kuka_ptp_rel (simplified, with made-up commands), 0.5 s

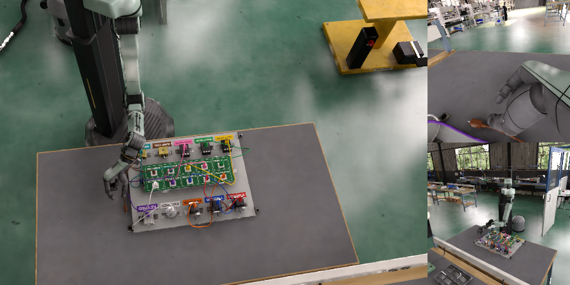R joints 59 22 99 -33 -77 92, 345 -637 852, 42 -53 -74, -79 -62 0, 12, tips 19 34 149, 21 78 150, 8 53 90, -13 48 80. Torso joints 513. Base. Camera 902 -1220 2754, -13 47 -87, 92 39 8

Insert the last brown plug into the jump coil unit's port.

PTP_REL {A1 -2.16, A2 -0.17, A3 -0.84, A4 -1.55, A5 -0.21, A6 2.16}
GRIP(12.5)
